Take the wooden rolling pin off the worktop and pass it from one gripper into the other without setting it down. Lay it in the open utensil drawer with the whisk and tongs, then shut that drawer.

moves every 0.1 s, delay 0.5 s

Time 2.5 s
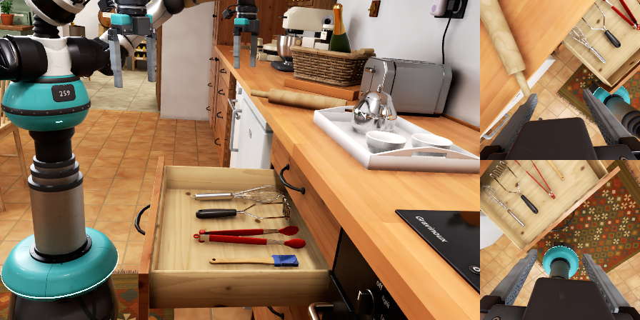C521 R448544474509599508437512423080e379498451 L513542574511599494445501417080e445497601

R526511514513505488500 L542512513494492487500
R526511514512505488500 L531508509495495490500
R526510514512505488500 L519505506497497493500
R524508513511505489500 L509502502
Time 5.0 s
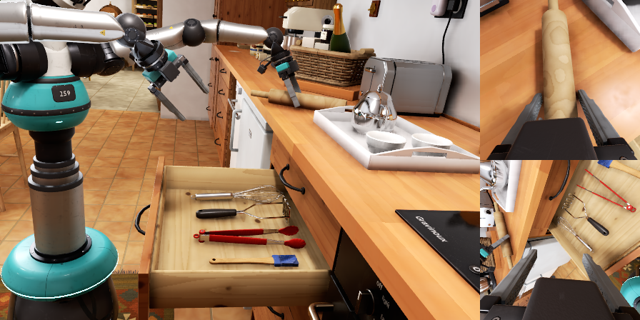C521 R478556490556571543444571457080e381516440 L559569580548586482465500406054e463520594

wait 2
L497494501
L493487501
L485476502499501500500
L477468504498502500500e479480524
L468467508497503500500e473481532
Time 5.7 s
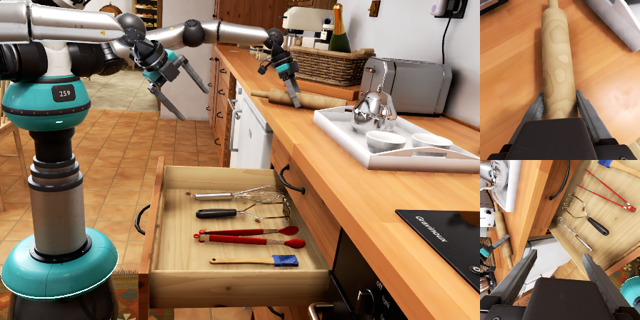C521 R478556490556571543444571457080e381516440 L559569580548586482465500406051e463520594

L462471509496503501500
L460479508495504501500
L461485505496504501500
L460489502496505502500
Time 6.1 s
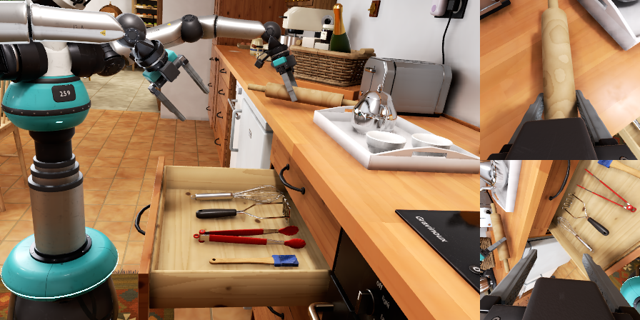C521 R478556490556571543444571457080e381516440 L554562581547586481464499407051e460516597

L459492498495506503500e474511527
L458496495494507503500e474507523
L455499488493508504500e473507521
R500500500 L452502479493509504500e474505518
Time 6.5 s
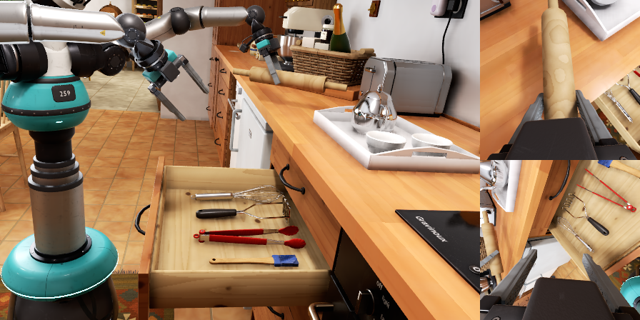C521 R478556490556571544444571457080e381516440 L538551585545585474460494409051e447512612

L455505470492510505500e480503512
L460507463492510505500e487504508
L467509458492510506500e497507504
L472509454492509506500e505507500
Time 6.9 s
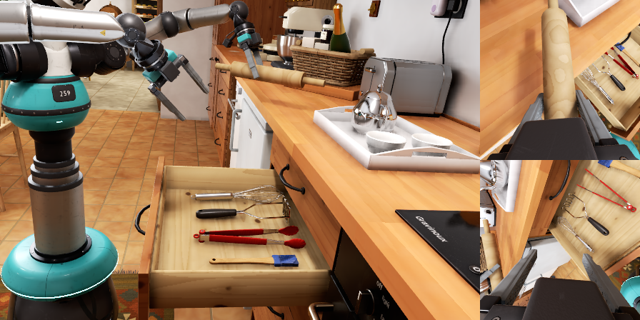C521 R478556490556571544444571457080e381516440 L520549584539585464452486413051e436516625

L476510450492508506500e513510497
L479510449492508506500e519512494
L483510449492507506500
L485510449493507506500
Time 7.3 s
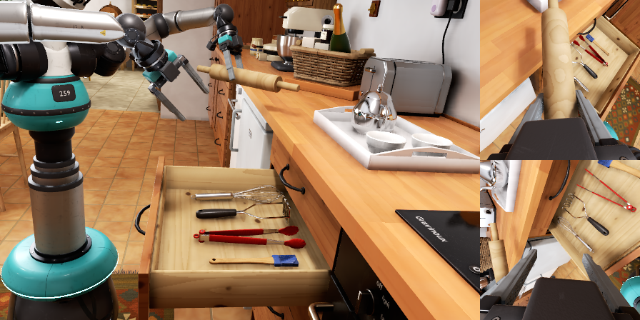C521 R478556490556571543444571457080e381516440 L502553571527583451442473423051e428518631

L487510449493506506500
L488510452492505507500
L488510452492504507500e535563469
L487510449492504508500e529551465
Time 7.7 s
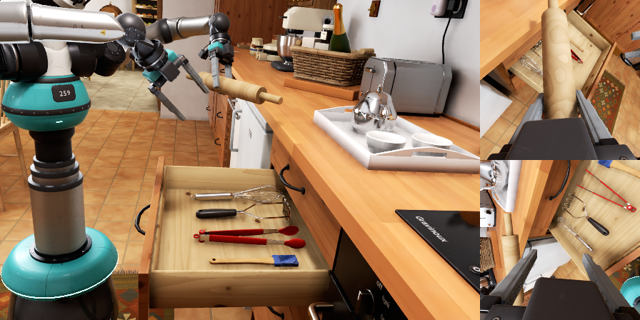C521 R478556490556571543444571457080e381516440 L492558550512579440436459434051e433522629

L485510450492504508500e521535468
L485511456491503509500e514528472
L488509466492502507500e508521480
L492507478495501505500
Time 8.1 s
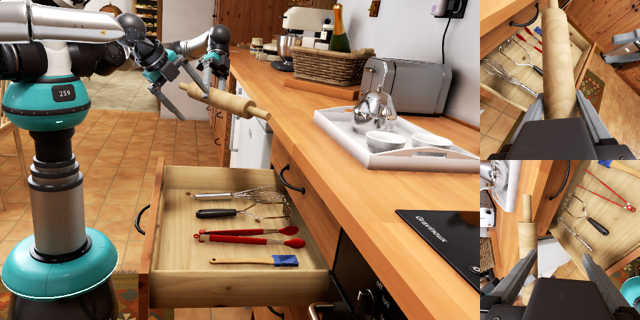C521 R478556490556571543444571457080e381516440 L486563529499573432437446444051e447540622

L496502490
L498500497499500501500
hold
L500499500499500500500
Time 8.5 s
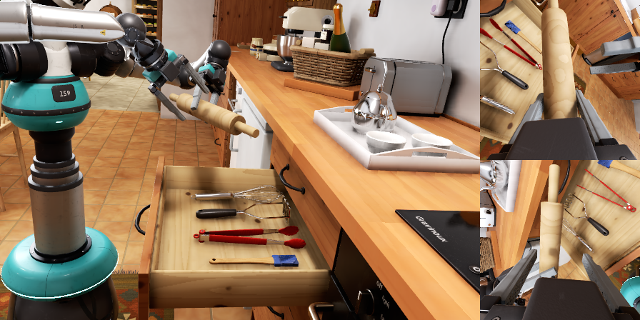C521 R478556490556571543444571457080e381516440 L479568508486564424442433454051e457558607

hold
hold
R502503502
R507509506
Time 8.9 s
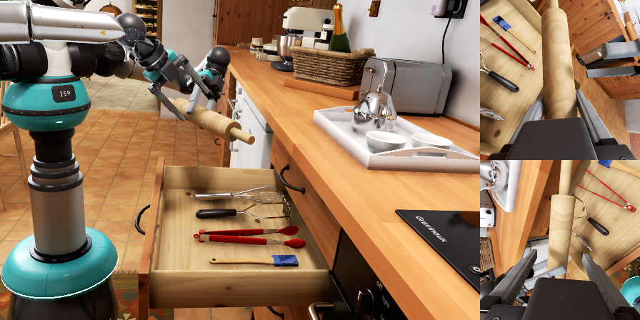C521 R478556490556571543444571457080e381516440 L478569504483561423444429456051e458562604

R514517511
R519525516e522508513
R520526517e521509514
R517521514500500500460e517509512
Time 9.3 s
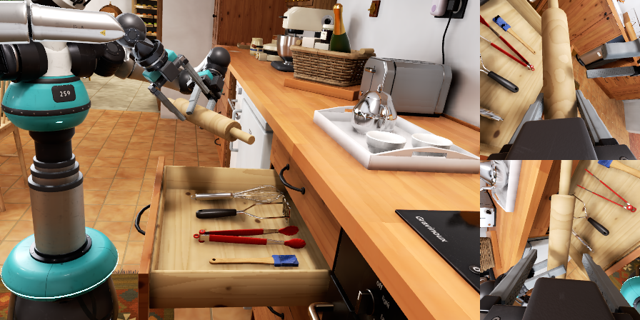C521 R478556490556571543444571457080e381516440 L478569504483561422444429457051e458562604

R511515510500500500460
R507509506500500500460
R503505503500500500460
R501501501500500500460
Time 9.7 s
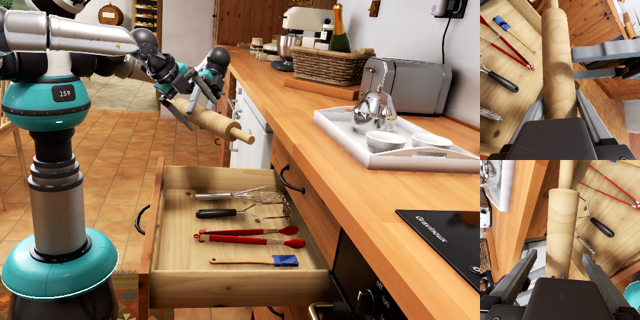C521 R484564496555571544444570457080e387518444 L478569504483561422444429457051e458562604

R500500499500501500460
R500500499500501500490 L500498500499500499500
R500500499500500500490
R500500500500500500490
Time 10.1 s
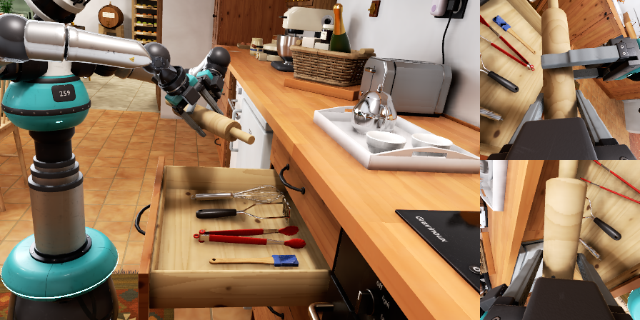C521 R489570500555571544444570457056e394522448 L478569504483561422444429457051e458562604

hold
hold
L500499500500500500513
hold
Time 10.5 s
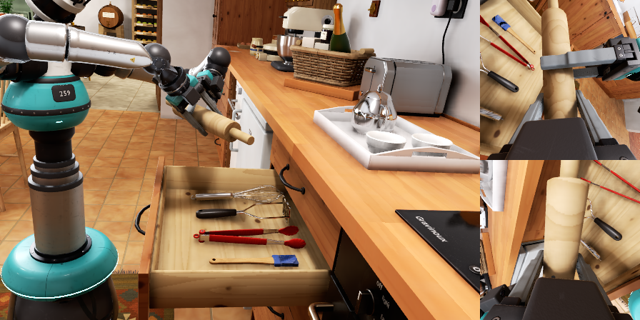C521 R489570500555571544444571457051e394522448 L478569504483561422444429457051e458562604

hold
hold
L500500502500500500516
L501496506
L503491512
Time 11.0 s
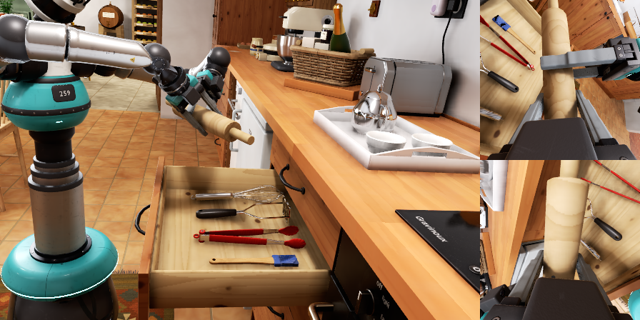C521 R489570500555571544444570457051e394522448 L478569504483561422444429457055e458562604

R499499499 L505484522
R498502496499502502500 L506480528501499500500
R496507492497504505500 L507484525503496499500
R495511489496506507500 L507493517506493499500
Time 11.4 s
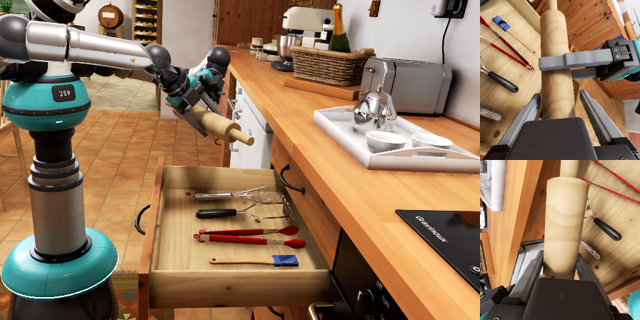C521 R489571500555571543444570457051e394522448 L478569504483561422444429457077e458561605

R493515485494507510500 L507504507510490499500
R491518483493509512500 L507511500512488499500
R491519482493510513500 L508514498512487499500
R490520481493510513500 L508515498513487499500
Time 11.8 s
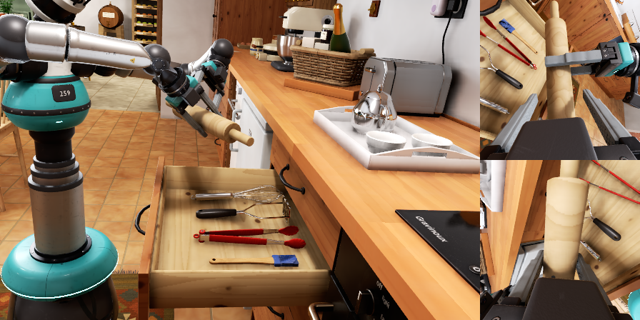C521 R489571499555573541441569457051e394521449 L480562514485562423445430455080e456555611

R490520481493509513500e509495514 L508514498513487499500
R490521481493509514500e509499514 L507513498513487499500
R490520482494509514500e511505513 L507514499513487499500
R489522482495510514500 L507514499512487498500
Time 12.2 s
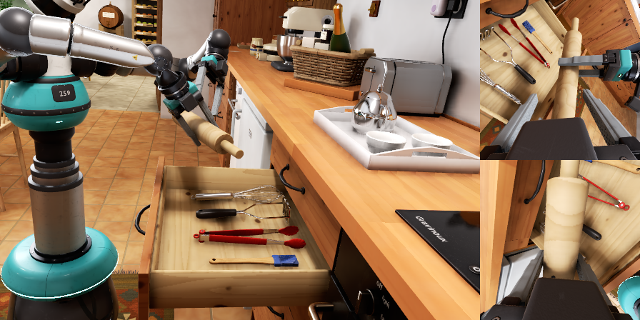C521 R486578493548582530429557459051e395518451 L483563517495571430451437440080e457553610

R489523482496510514500 L507513499512487498500
R489523483496509514500 L507512500513486499500
R489524484496509514500 L507513499513486499500
R491524486497508512500 L506513500513487498500e508497478
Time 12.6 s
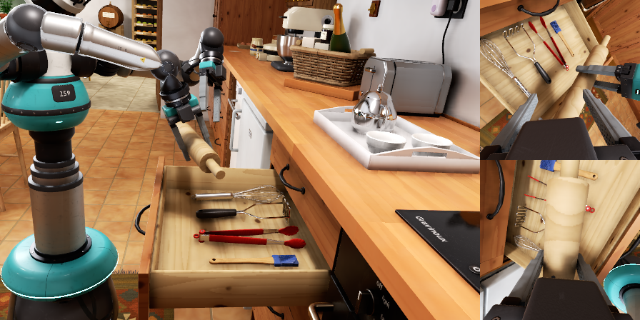C521 R482588484531594513412534466051e400518458 L487570516510584447466453418080e462555601

R493524490498506508500 L506512500513487498500e508490478
R495522493498504505500 L506512500512487499500e507490479
R498516497e503516502 L505511500512487499500e505491477
R500509500500500501500 L505510500511489498500e505491479
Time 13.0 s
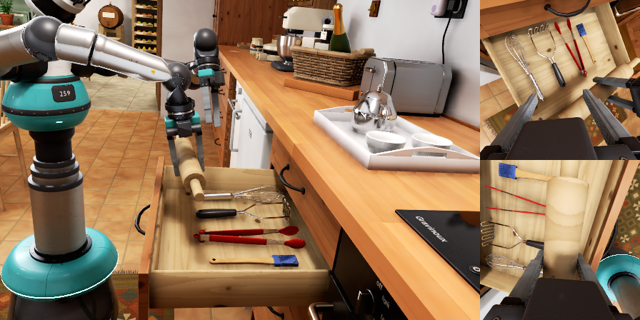C521 R478597477514599505404515477051e404523462 L490575516520591465481468407080e465555593

R499504500 L503507500508492499500e503493486
L502505501505495500500e502493490
L501502500
R500498500
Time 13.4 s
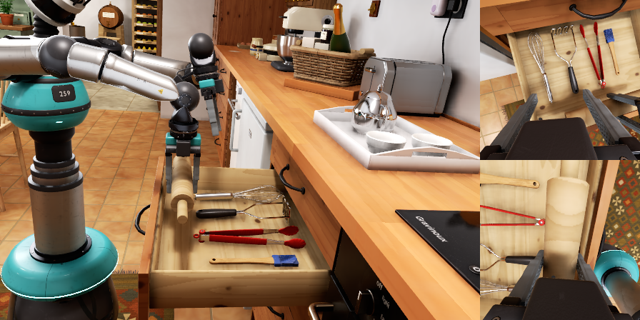C521 R474608472501600500401501486051e409532466 L493581515527596487500487401080e468553583

L500500500500500499500
hold
L499500500500500500500
hold
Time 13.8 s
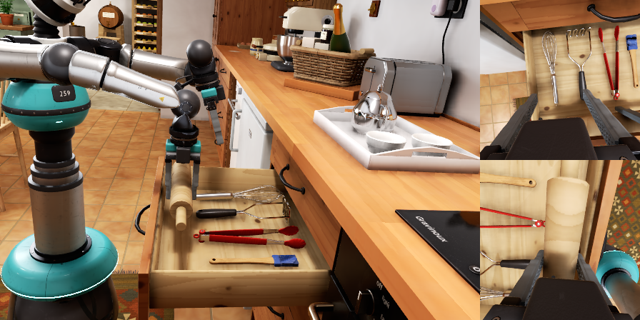C521 R474611472500600500401500486051e409535466 L494584515529596503513500401080e470549576

hold
R500498500
R500497500
hold
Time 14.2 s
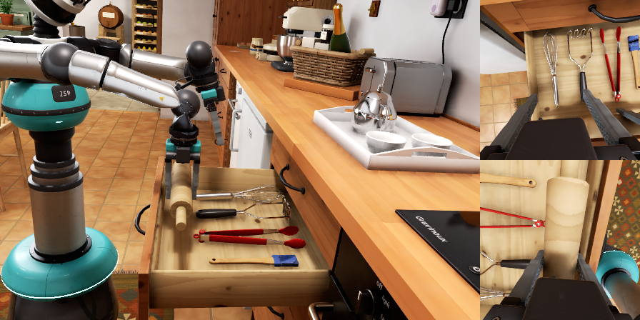C521 R474611472500600500401500486051e409535466 L494585515529595504513500401080e470549576

hold
R500500500
R500505501
R500512501
R500522501
R500530501
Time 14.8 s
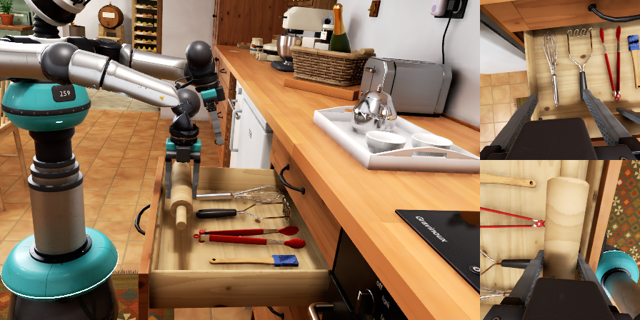C521 R474611472500600500401500486051e409534466 L494584515529596504513500401080e470549576

R500535501
R500534500
R500528501
R500520500
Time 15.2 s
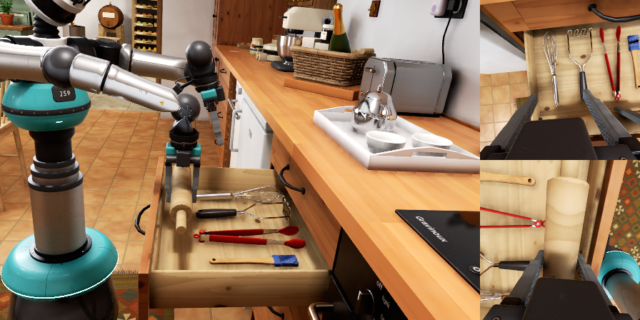C521 R474616472500600500401500486051e410538466 L494584515529596504513500401080e470549576

R500512500e498513502
R500506501e498510500
R499502500
hold
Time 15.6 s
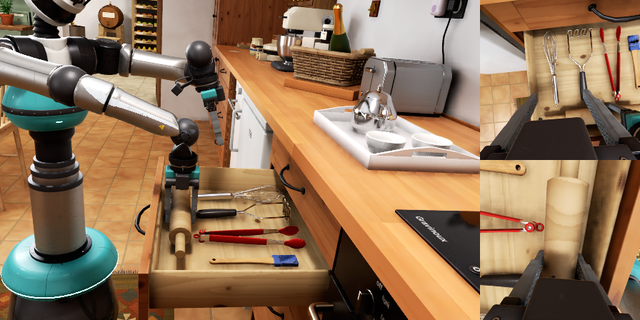C521 R474630473500600500401500486051e411547469 L494584515529596504513500401080e470549576

hold
R500502500499500500510
R500502500499500500508
R500501500
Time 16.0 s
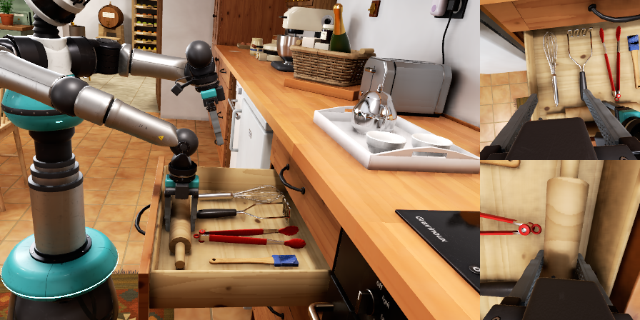C521 R475634473500600501401500486051e410553470 L494584515529596504513500401080e470549576

hold
R500499499
R500494499
R500487500
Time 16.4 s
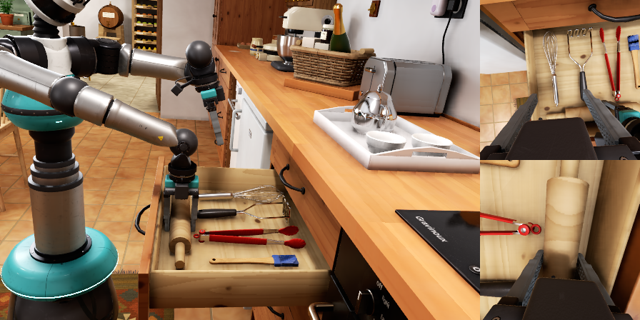C521 R474635473500600500401500486059e410553470 L494584515529596504513500401080e470549576

R500475500
R500466500
R500458499
R499456497e497471492 L498501499e500496502
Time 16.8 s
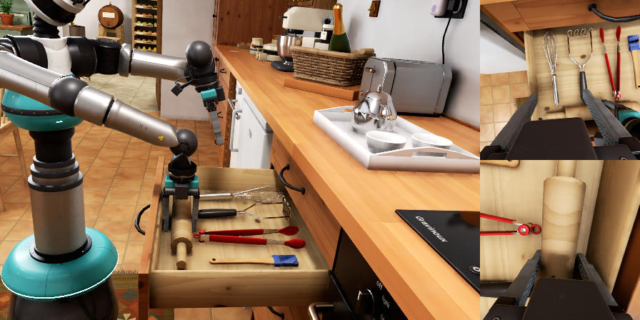C521 R474635473500600500401500486059e410553470 L494584515529596504513500401080e470549576

R494460489e494471488 L491503496500500501500e500494499
R488467479501500501521 L482506493e501492497
R482477467 L470510487500500502500e501492494
R478484459 L460514483499500503500e502487491
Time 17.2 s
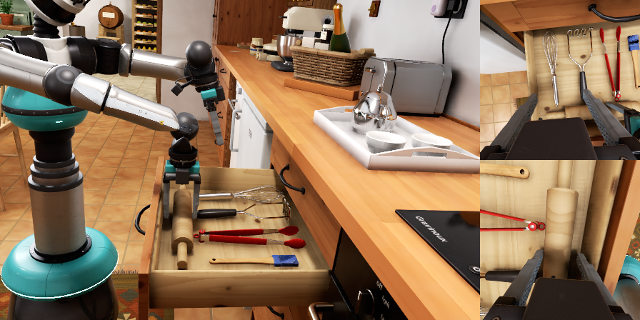C521 R474620472501600500401501486059e409543465 L494584515529596504513500401080e470549576

R476487455 L453516480499500504500e502487486
R476489456 L451517481500500504500e501497477
R478486456 L450516480499500504500e500504473
R478490460 L450519480499500504500e499503471
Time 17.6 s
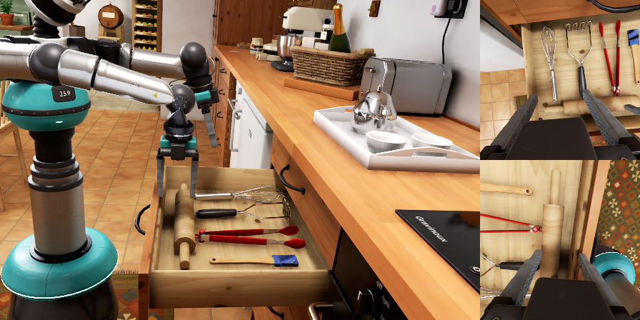C521 R471606466500600500401500486069e406534460 L489586513528596504513500401080e470547576

R484492470 L453519481499500504500e498501471
R490495481 L457520483500500504500e497505472
R495498491 L468526487e496512476
L479532491499500502500
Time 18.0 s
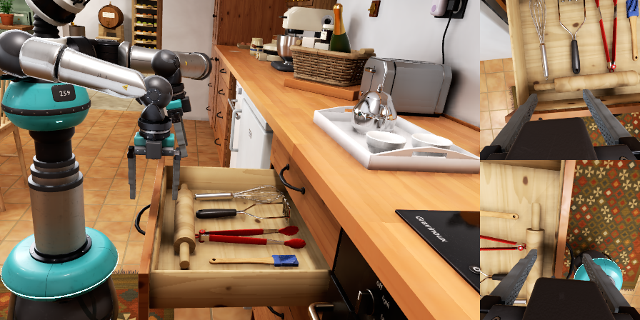C521 R461600447500600501401500486080e395529447 L468593505523597503513500401080e471543569

L491536496
L498535499
L501527500
L501517500
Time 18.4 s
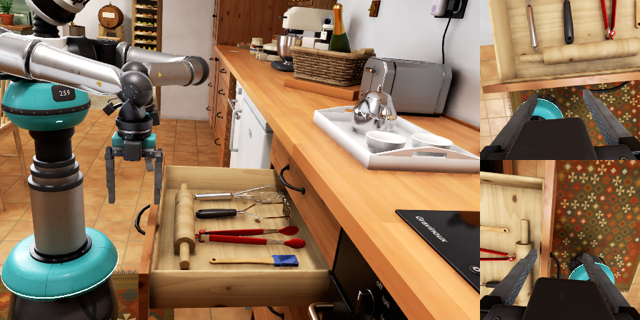C521 R454597435500600501401500486080e388527441 L448604496518598503514500401080e469546554

L501507500
hold
hold
hold
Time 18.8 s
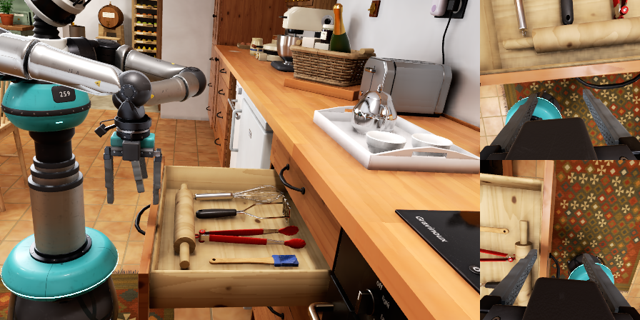C521 R454597435500600501401500486080e388527441 L445617496517599502514500401080e468553552

hold
hold
R500501500
hold
hold
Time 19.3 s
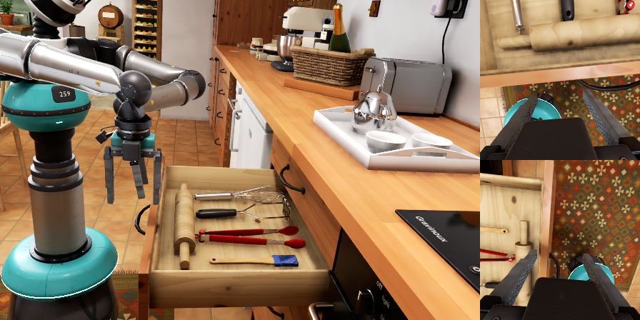C521 R454597435500600501401500486080e388527441 L445620496517599502514500401080e468555553

hold
L503500500501500499500
L507500501501500498500
L514501502500500497500
L521501503500500495500
L528501504501500494500
L536500505501500492500
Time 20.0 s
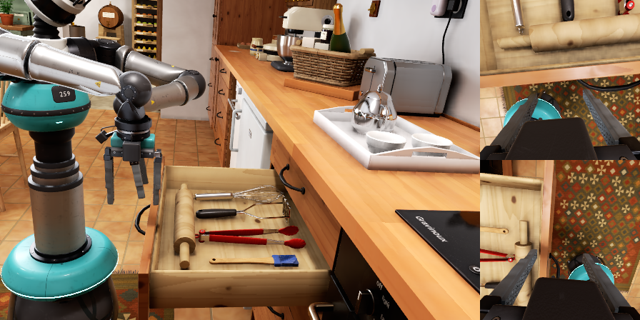C521 R454598435500600501401500486080e388528441 L446620496517598502514500401080e468555553

L546500507501500490500
L550501507502501490500e503491512
L552501507502501489500
L554500508502500489500
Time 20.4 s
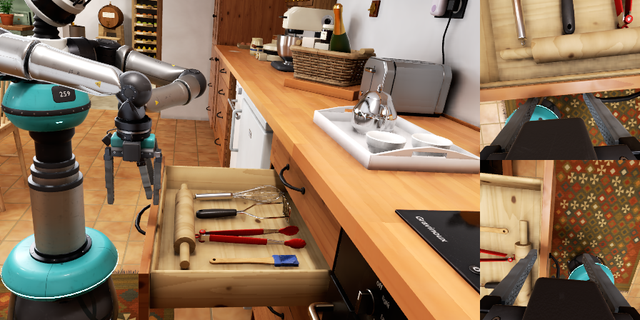C521 R454598435500600501401500486080e388528441 L452620496522597503514500401080e468555554

L554500508502500489500
L554500508501500489500
L554500508501501489500
L553500508502501489500e500499503
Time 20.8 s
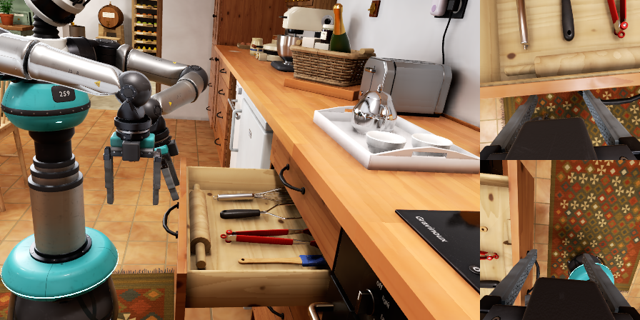C521 R454597435500600501401500486080e388527441 L473621499537593505514500401080e470552559

L552500508502500489500e500499501
L552500507501500490500e500500499
L552500507501500490500e500501496
L551500507501501490500
